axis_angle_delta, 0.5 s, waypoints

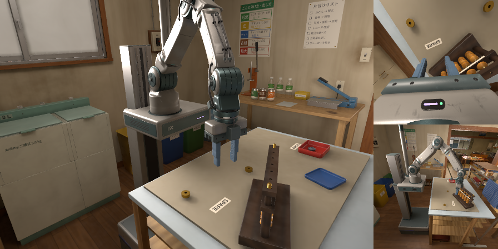R 556 -185 172, 0 0 -100, 33 94 0, 46. Base. Camera 901 -668 489, -68 65 -33, 70 71 -4

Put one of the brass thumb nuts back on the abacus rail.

position: -9.1 -4.0 -6.7; rotation: 0.00 0.00 1.00 47.7
base: 0.0 0.0 0.0
